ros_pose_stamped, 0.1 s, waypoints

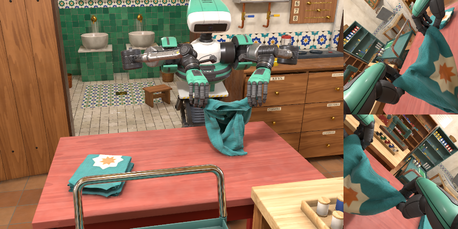R 662 -140 207, 18 -2 -98, 97 17 18, 0, tips 17 43 122, 21 59 126, 3 57 125, -12 52 122, -28 54 109. L 687 62 210, 18 -2 -98, -76 63 -15, 0, tips 17 -45 121, 21 -62 126, 4 -58 124, -13 -54 122, -27 -56 109. Base. Camera 1876 -392 644, -93 10 -36, 12 99 -1
right_pose: {position: {x: 0.6623, y: -0.1399, z: 0.2073}, orientation: {x: 0.641, y: 0.762, z: 0.050, w: 0.078}}
right_gripper: {position: 0.0002}
right_thumb: {thumb_x: 0.0166, thumb_y: 0.0428, thumb_z: 0.1222}
right_index: {index_x: 0.0212, index_y: 0.0590, index_z: 0.1256}
right_middle: {middle_x: 0.0035, middle_y: 0.0570, middle_z: 0.1251}
right_ring: {ring_x: -0.0121, ring_y: 0.0523, ring_z: 0.1219}
right_little: {little_x: -0.0279, little_y: 0.0540, little_z: 0.1093}
left_pose: {position: {x: 0.6875, y: 0.0625, z: 0.2098}, orientation: {x: -0.428, y: 0.899, z: -0.050, w: 0.075}}
left_gripper: {position: 0.0000}
left_thumb: {thumb_x: 0.0169, thumb_y: -0.0454, thumb_z: 0.1207}
left_index: {index_x: 0.0209, index_y: -0.0621, index_z: 0.1256}
left_middle: {middle_x: 0.0037, middle_y: -0.0581, middle_z: 0.1240}
left_ring: {ring_x: -0.0127, ring_y: -0.0542, ring_z: 0.1219}
left_little: {little_x: -0.0271, little_y: -0.0561, little_z: 0.1093}
base: {forward: 0.0000, left: 0.0000, turn_left: 0.000}

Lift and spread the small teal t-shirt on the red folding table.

right_pose: {position: {x: 0.6659, y: -0.1318, z: 0.2661}, orientation: {x: 0.639, y: 0.763, z: 0.053, w: 0.080}}
right_thumb: {thumb_x: 0.0188, thumb_y: 0.0662, thumb_z: 0.1105}
right_index: {index_x: 0.0203, index_y: 0.0421, index_z: 0.1190}
right_middle: {middle_x: 0.0045, middle_y: 0.0489, middle_z: 0.1214}
right_ring: {ring_x: -0.0121, ring_y: 0.0526, ring_z: 0.1220}
right_little: {little_x: -0.0278, little_y: 0.0544, little_z: 0.1093}
left_pose: {position: {x: 0.6829, y: 0.0709, z: 0.2676}, orientation: {x: -0.430, y: 0.898, z: -0.049, w: 0.077}}
left_thumb: {thumb_x: 0.0184, thumb_y: -0.0639, thumb_z: 0.1115}
left_index: {index_x: 0.0200, index_y: -0.0436, index_z: 0.1184}
left_middle: {middle_x: 0.0047, middle_y: -0.0511, middle_z: 0.1220}
left_ring: {ring_x: -0.0127, ring_y: -0.0544, ring_z: 0.1219}
base: {forward: -0.0001, left: 0.0003, turn_left: 0.001}
